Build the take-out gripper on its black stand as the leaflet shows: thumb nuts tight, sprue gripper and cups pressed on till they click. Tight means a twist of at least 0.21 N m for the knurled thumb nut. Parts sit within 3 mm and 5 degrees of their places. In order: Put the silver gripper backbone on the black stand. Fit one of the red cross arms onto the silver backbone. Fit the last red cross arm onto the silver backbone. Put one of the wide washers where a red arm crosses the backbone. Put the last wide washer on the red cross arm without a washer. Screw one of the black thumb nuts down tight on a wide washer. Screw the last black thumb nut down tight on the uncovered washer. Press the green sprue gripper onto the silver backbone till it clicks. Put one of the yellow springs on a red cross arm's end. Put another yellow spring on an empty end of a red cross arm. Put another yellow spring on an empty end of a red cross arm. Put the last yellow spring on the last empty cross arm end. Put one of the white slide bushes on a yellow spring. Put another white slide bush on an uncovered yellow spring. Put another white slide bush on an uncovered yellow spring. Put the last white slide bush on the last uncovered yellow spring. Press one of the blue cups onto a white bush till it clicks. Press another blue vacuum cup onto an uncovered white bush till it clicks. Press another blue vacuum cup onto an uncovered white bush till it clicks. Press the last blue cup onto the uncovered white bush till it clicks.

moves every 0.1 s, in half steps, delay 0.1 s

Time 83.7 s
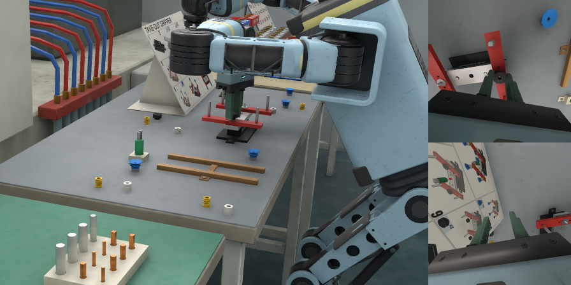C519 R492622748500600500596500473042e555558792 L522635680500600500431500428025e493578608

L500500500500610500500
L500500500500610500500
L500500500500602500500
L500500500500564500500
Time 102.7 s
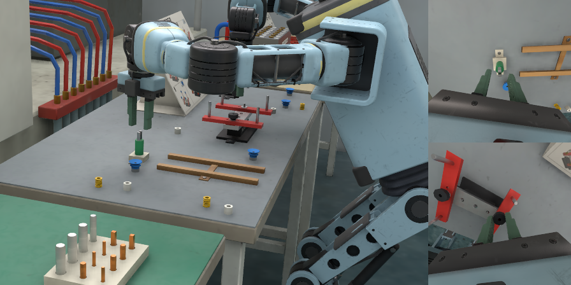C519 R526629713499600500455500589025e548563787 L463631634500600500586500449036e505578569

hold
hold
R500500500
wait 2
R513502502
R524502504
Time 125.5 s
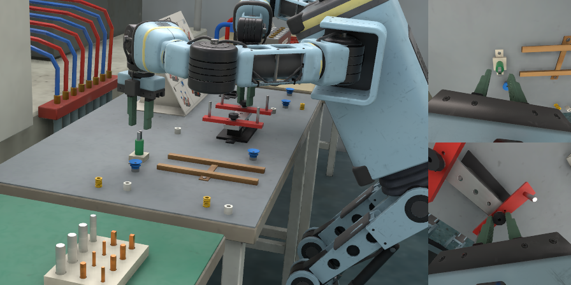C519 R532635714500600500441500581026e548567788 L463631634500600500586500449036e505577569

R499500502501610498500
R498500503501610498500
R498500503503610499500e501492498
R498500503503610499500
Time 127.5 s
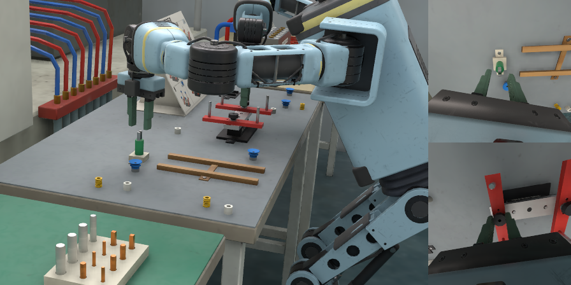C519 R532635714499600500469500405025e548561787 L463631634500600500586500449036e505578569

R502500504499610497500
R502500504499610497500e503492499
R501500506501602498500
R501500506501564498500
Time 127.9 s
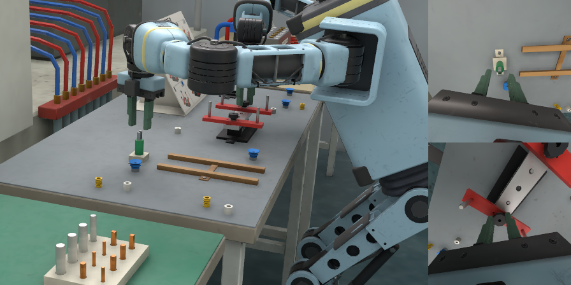C519 R532635714499600500406499466025e548559786 L463631634500600500586500449036e505577569

R501500506501524498500
hold
hold
R500500500500500500500
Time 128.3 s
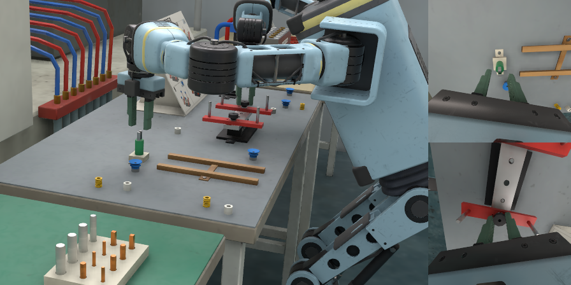C519 R532635714500600500401500485025e549559786 L463631634500600500586500449036e505578569

hold
hold
hold
R501500503501498498511
R501500506501488498500
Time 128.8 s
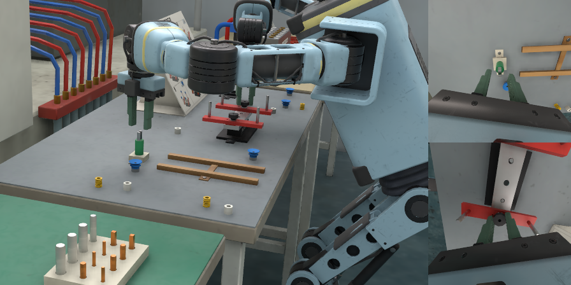C519 R532635714499600500401499485025e548559786 L463631634500600500586500449036e505578570

R502500504500450500500
R502500501498412499500
R500500500500394500500e499508502
R498500499500392500500
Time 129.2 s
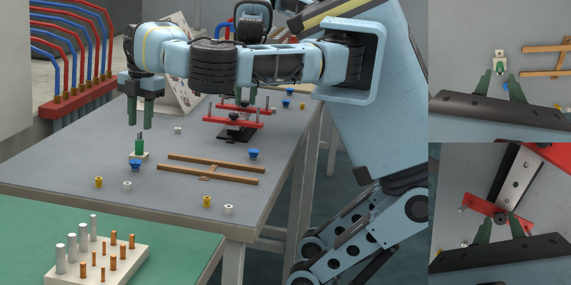C519 R532635714500600500412500452036e549561787 L463631634500600500586500449036e505578569

R500500500500390500500e498504499
R500500500499390502500
R500500500499390502500e500502500
R500500500500392500500
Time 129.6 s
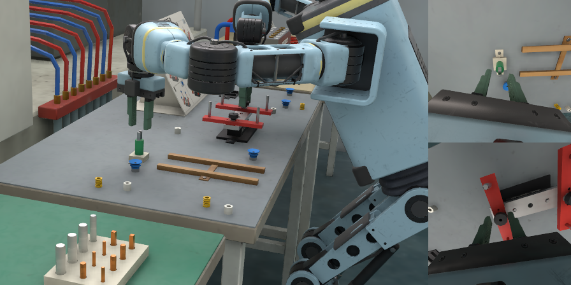C519 R532635714500600500475500403036e548562787 L463631634500600500586500449036e505578569

R500500500498390499500
R500502500498390499500e501508503
R500500500499390502500
R500500500499392502500e500504500
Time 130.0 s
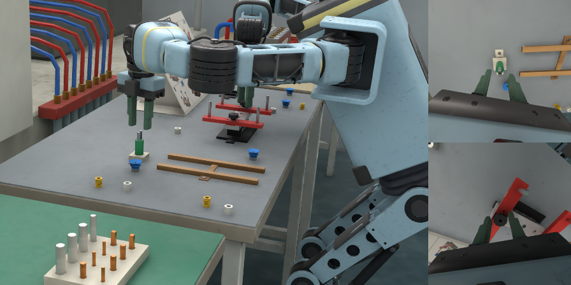C519 R532635714500600500554500416036e548563787 L463631634500600500586500449036e505577569

R500500500499390502500
R500500500500392500500e501502503
R500500500500390500500
R500500500498390499500e500504500
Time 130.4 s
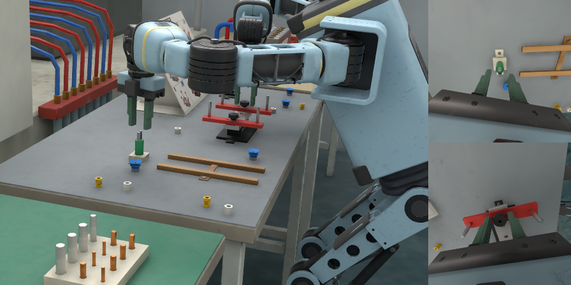C519 R532635714500600500598500481036e548564787 L463631634500600500586500449036e505578569

R500500500498390499500
R500500500499390502500
R500500500499390502500e499504502
R500500500500392500500
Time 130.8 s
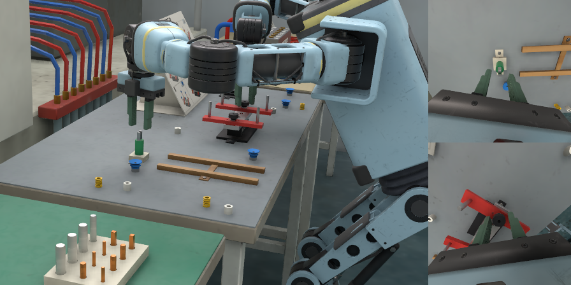C519 R532635714500600500581500559036e548566788 L463631634500600500586500449036e505577569

R500500500500392500500e499500502
R500500500499392502500
R500500500499390502500
R500500500500390500500e498504499
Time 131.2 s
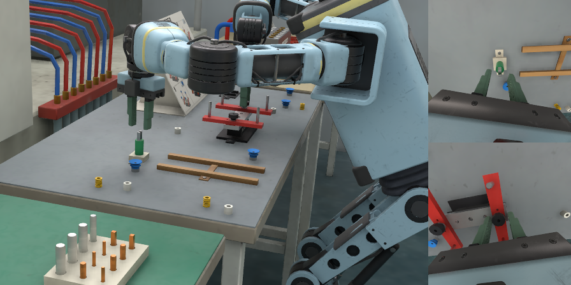C519 R532635714500600500513500599036e549566788 L463631634500600500586500449036e505578569

R500500500500392500500
R500500500500392500500e498500496
R500500500500390500500
R500500500500398500478
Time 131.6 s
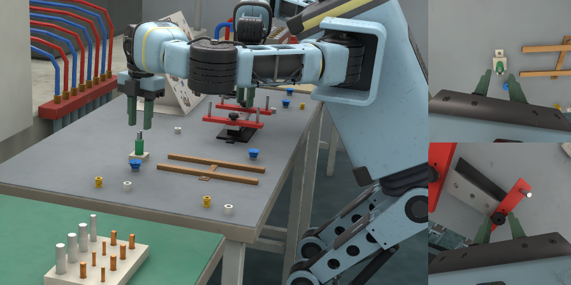C519 R532635714500600500437500578036e548567788 L463631634500600500586500449036e505578569

R500500500500438500500e501500503
R500500500500486500500
R500502500500538500500
R500502500500578500500
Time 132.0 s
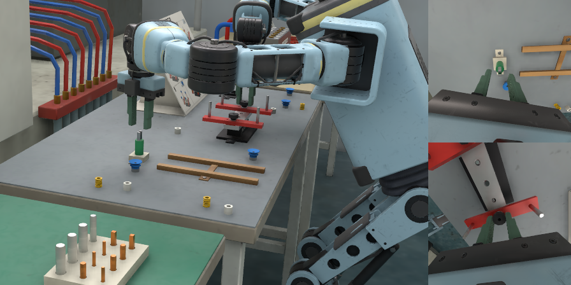C519 R532635714500600500409500541026e548567788 L463631634500600500586500449036e505577569

R500502500500596500500e500492500
R499502502500600500500
R499502502501600498500
R499502502501600498500
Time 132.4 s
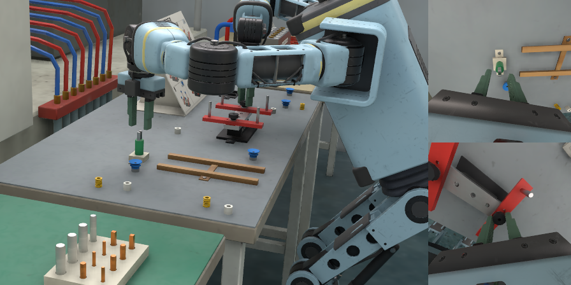C519 R532635714500600500451500587026e548567788 L463631634500600500586500449036e505578569

R498502503501600498500e500492500
R498502503500600500500
R498502503500600500500
R498502503501600498500
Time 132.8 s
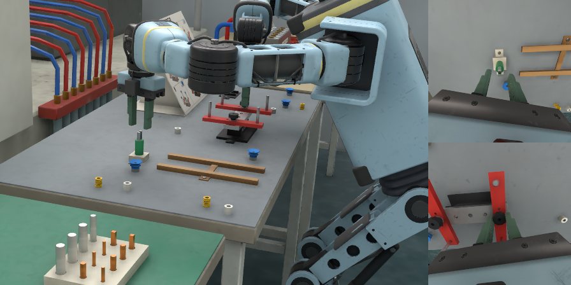C519 R532635714500600499522501598026e548566788 L463631634500600500586500449036e505577569

R497502505501600498500e500496500
R498502506503600499500
R498502506503600499500
R498502506503600499500e501490498
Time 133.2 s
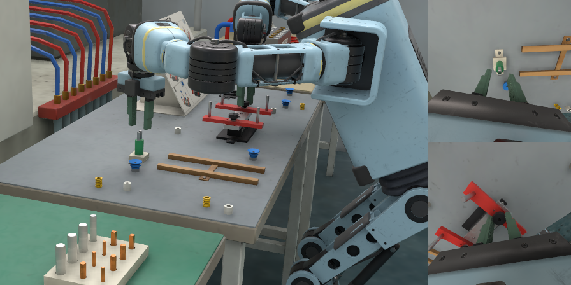C519 R532635713500600499582501558026e548566788 L463631634500600500586500449036e505577569

R500502507503600499500
R501502506503596499500
R501500506503580499500
R501500506503562499500
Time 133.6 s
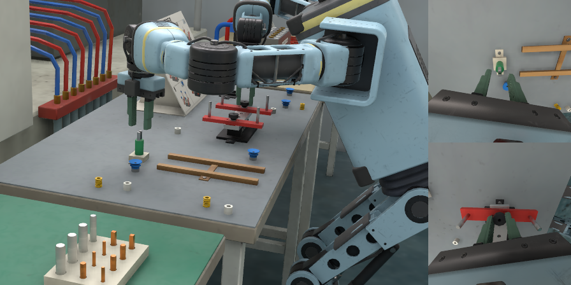C519 R532635714499600499599501490025e548565788 L463631634500600500586500449036e505578569

R501500506504554498500e498494496
R501500506502552497500
R501500506502552497500
R501502506501552498500e501492498
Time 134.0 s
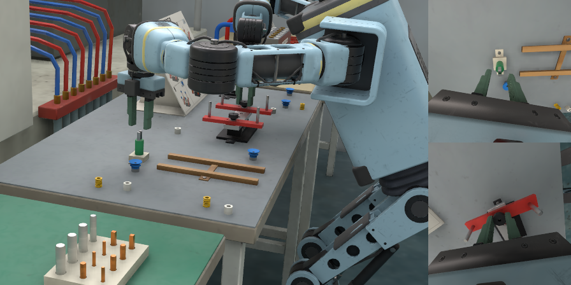C519 R531635714499600499586500450025e548564787 L463631634500600500586500449036e505577569

R502502504501552498500
R502502504501552498500
R502502504501552498500
R502502504502552497500
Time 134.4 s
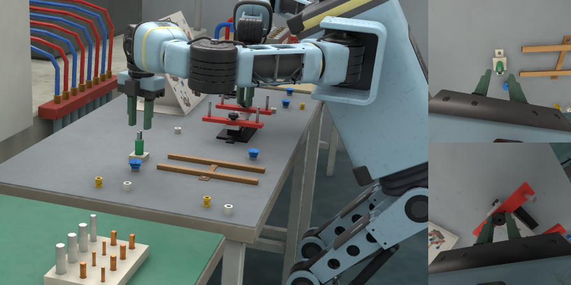C519 R531635714499600499562500421025e548563787 L463631634500600500586500449036e505577569

R502502504502552497500
R501502506501552498500
R502502504501552498500e502492501
R502500504501550498500
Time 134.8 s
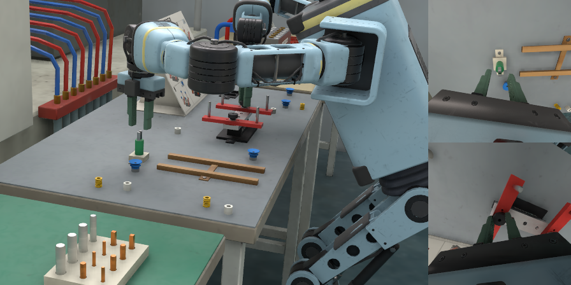C519 R531635714499600500529500404025e548563787 L463631634500600500586500449036e505577569

R502500504501540498500
R501500506501528498500
R499500504501522498500
R500500500500496500500
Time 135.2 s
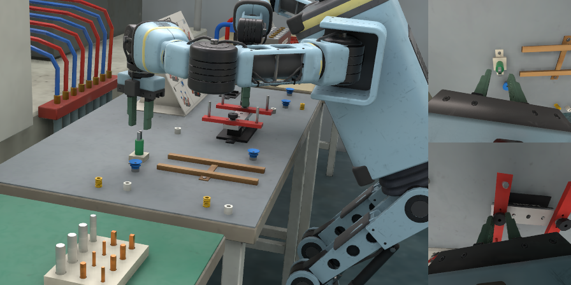C519 R532635714500600500502500400025e548562787 L463631634500600500586500449036e505577569

hold
hold
hold
hold
R502500501500514500500
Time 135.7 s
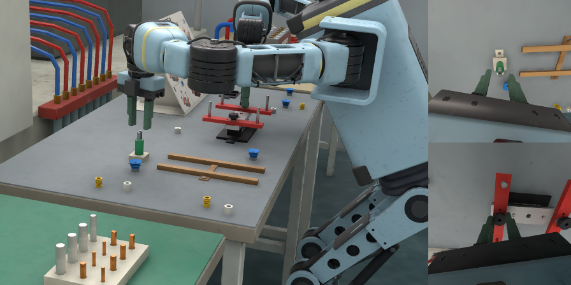C519 R531635714499600500504500400025e548563787 L463631634500600500586500449036e505577570

R502500501500528500500
R499500502500524500500
hold
hold
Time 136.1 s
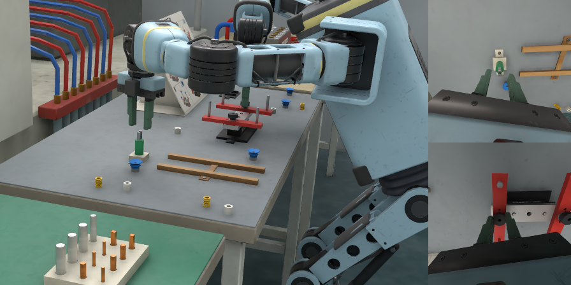C519 R532635714499600500491500400025e548563787 L463631634500600500586500449036e505577569

hold
hold
L500520500
L501540498
L501554498
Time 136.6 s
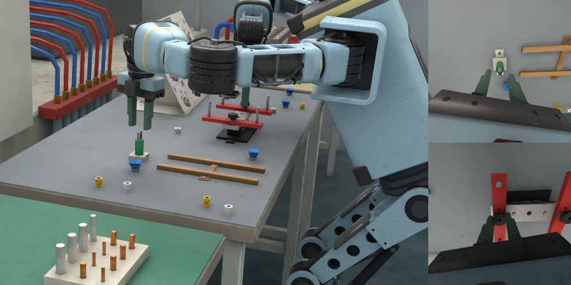C519 R532635714499600500491500400025e548563787 L463634634500600500586500449036e505579569

L498556499
L500548500
L500534500
L500520500
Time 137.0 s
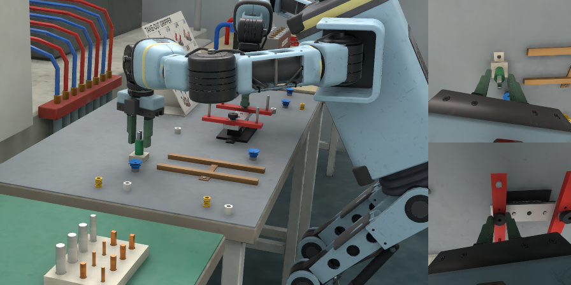C519 R532635714499600500491500400025e548563787 L463644634500600500586500449036e505583570

R499500502500502500514 L500510500500500500474
hold
R500496500498500499500 L500496500
R499476502 L502474501
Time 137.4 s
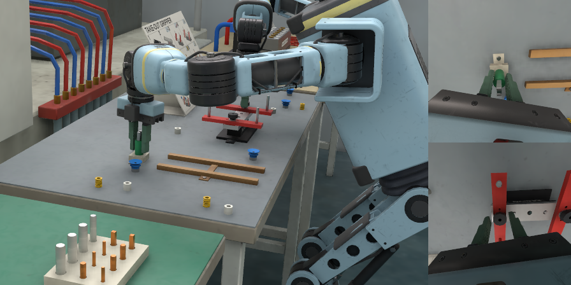C519 R532635714499600500490500401039e548563787 L463647634500600500586500449022e505584570

R492454509500494500491 L506452509
R473456530500476500500e526476519 L526442529e493472510
R455468549500458500500 L548444554e490472515
R447482558500450500500 L563454568e485478526
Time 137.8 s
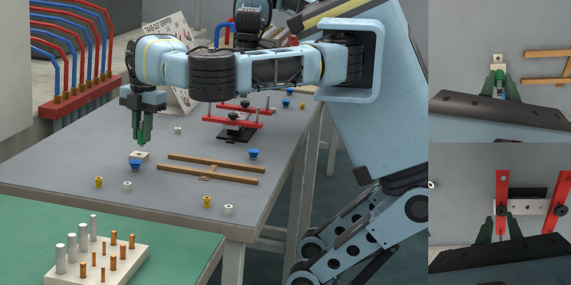C519 R529628717500600500498500400030e551559789 L466639636500600500586500449021e505581570

R446490560500446500500 L570462575e481484535
R447494558500446500500 L570468575e478488543
R448494557500446500500 L570470575e477482552
R448494557501446503500 L570468575
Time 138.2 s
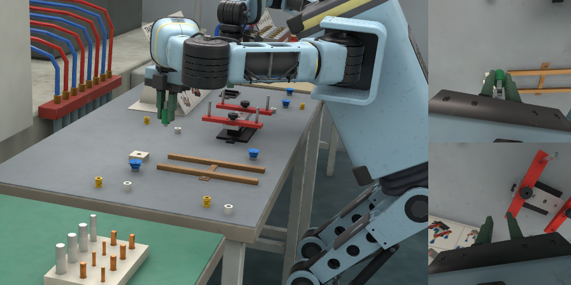C519 R516625731501600500540499409030e558561796 L482629654500600500586500449021e500576581

R448494557501446503500 L570466575
R448496557500446500500 L570468575
R447494558500446500500 L570468575
R448494557501450503500 L570474575e486478582
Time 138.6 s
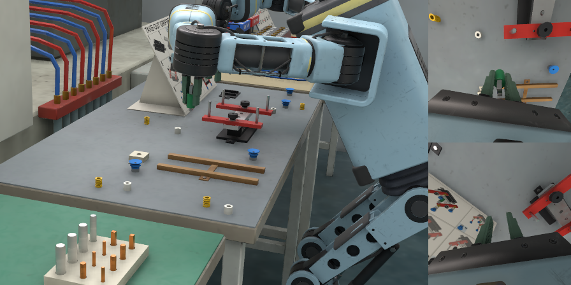C519 R505623743501600500573499432030e559564798 L497622670500600500586500449021e495572596

R451494552501456503500 L572484577e491478583
R461496544502468501500 L570506575
R472496532502482501500 L567528573
R484502516500492500500 L560548564
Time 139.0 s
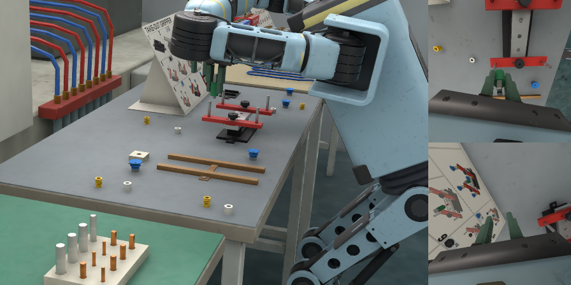C519 R497622753500600500589500454030e559564798 L511620685499600500586500449021e494569610

L557550559
L545544547
L533534534
L517520518
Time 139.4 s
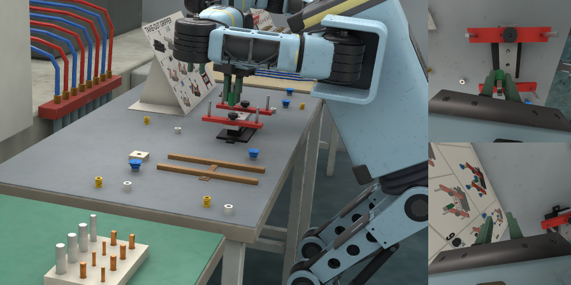C519 R495622755500600500590500457030e558565797 L523631698500600499586500449021e495576628

L507508507
hold
hold
L500500500
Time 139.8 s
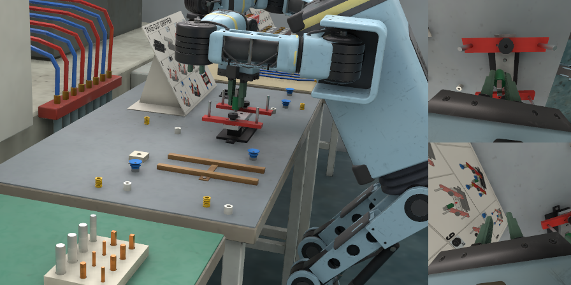C519 R495622755500600500590500457030e558565797 L525633700500600500586500449021e495577629

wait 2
L506502492e497494493
L511502483
L511504481
L508504484
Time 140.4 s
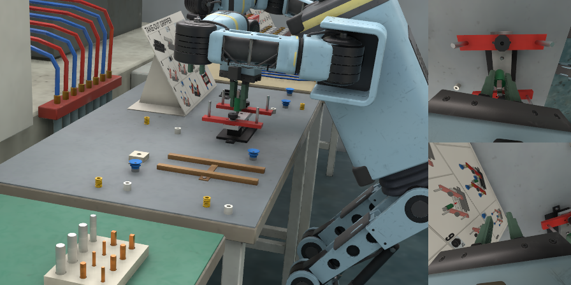C519 R495622755500600500590500457030e558566798 L527633698500600500586500449021e495576628

L504508491
L501510498
L501510503
L502510504
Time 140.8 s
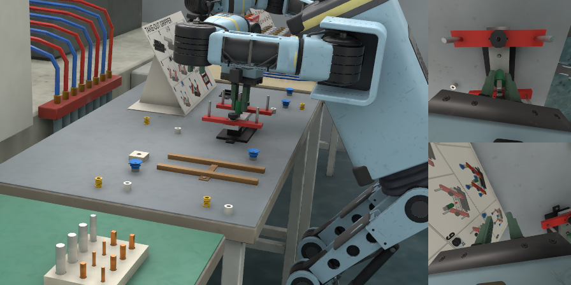C519 R495622755500600500590500457030e558565798 L527635696500600500586500449021e495577627

L502508501
L500506500
L500502500
hold
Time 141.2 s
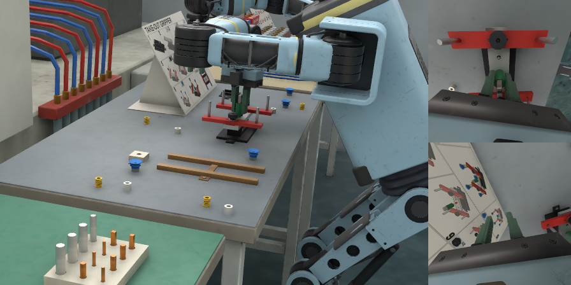C519 R495622755500600500590500457030e558565797 L527636697500600500586500449021e495578627

hold
L500506500
L500512500
L500512500
L500516500
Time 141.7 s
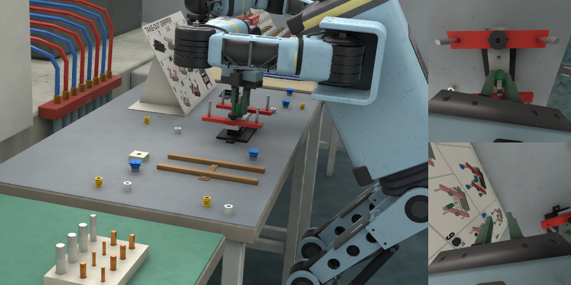C519 R495622755500600500590500457030e558565797 L527637697500600500586500449021e495579627

L500518500
L500518500
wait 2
L500510500
L500504500
L500498500
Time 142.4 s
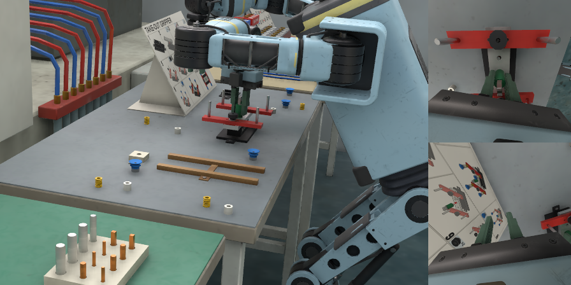C519 R495622755500600500590500457030e558566797 L527637697500600500586500449021e495579627

L500496500
L502494501
hold
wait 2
R499508476 L500498500
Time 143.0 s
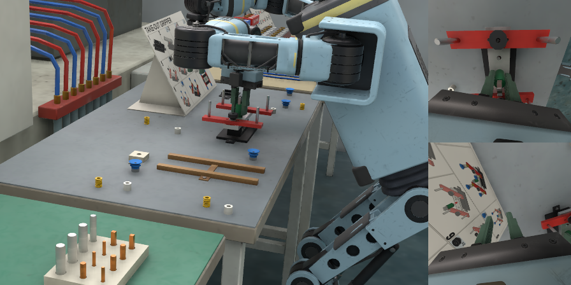C519 R495622755500600500590500457030e558565797 L527637697500600500586500449021e495579627

R498516448 L500500500500502500512
R496524423e461500464
R493530409e453500454 L500500500500500500500
R493532399
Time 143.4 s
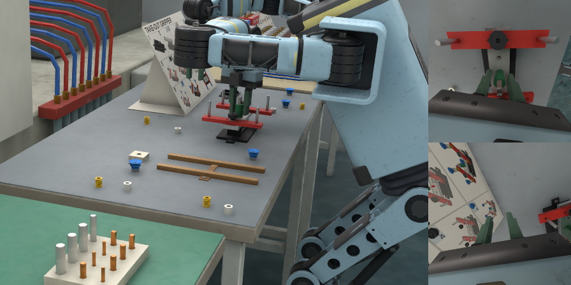C519 R494626743500600500590500457030e554566793 L527637697500600500586500449033e495579627

R488532398 L501498498
R469532410 L500474500
R448536422 L498448499500500500497
R425536440 L491422492e500450486
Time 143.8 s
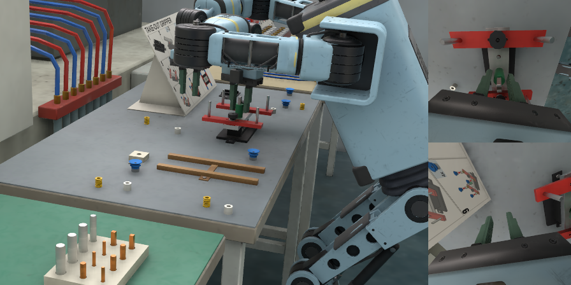C519 R489633722501600500590500457030e542569780 L527633697500600500586500449033e495578627

R410534454 L484416477
R407534462 L464448450500498500500
R415532465 L443490423500496500500
R428526471 L432512411501496498500
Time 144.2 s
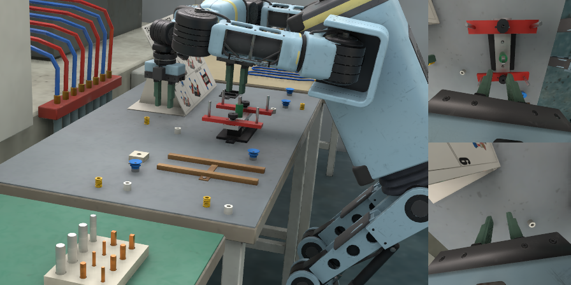C519 R470641712501600500590499457030e532575761 L522620689499600500586501450030e494569620

R446518481 L435518411500496500500
R468510491 L436520412498496499500
R487504498 L435522413498496499500e521512401
L433522412500494500500e527510405
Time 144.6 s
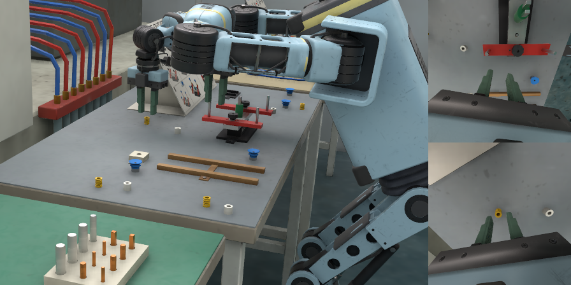C519 R461644708501600500590499457030e528580744 L507624669500600500588500452030e495573596

L433520412e532510408
R500500500 L433522412499496502500
L433522412499496502500
L435522413500496500500
